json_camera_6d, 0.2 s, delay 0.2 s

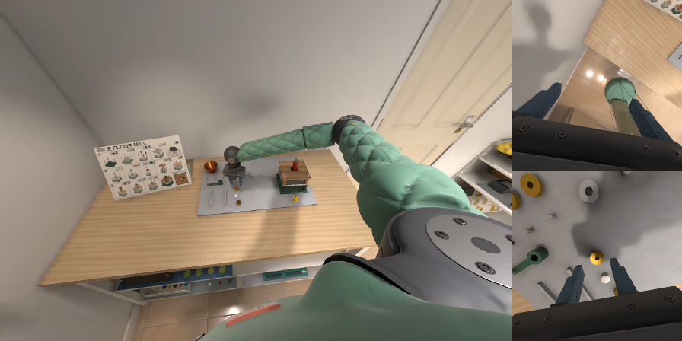R -112 72 975, -1 71 71, 99 11 -9, 43. L -730 21 227, 0 71 71, 90 -31 31, 110. Base. Head -26 45. Camera 811, 0 -71 -71
{"right": {"position": [-0.112, 0.072, 0.975], "rotation": [0.142, -0.698, 0.702, 0.990, 0.106, -0.095], "gripper": 0.043}, "left": {"position": [-0.730, 0.021, 0.227], "rotation": [-0.441, -0.635, 0.635, 0.898, -0.309, 0.314], "gripper": 0.110}, "base": [0.000, 0.000, 0.000], "head": [-0.457, 0.779]}

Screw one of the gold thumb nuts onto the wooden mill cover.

{"right": {"position": [-0.112, 0.102, 1.005], "rotation": [0.142, -0.699, 0.701, 0.990, 0.107, -0.094], "gripper": 0.043}, "left": {"position": [-0.730, 0.020, 0.228], "rotation": [-0.441, -0.635, 0.635, 0.898, -0.309, 0.314], "gripper": 0.110}, "base": [0.000, 0.000, 0.000], "head": [-0.456, 0.779]}
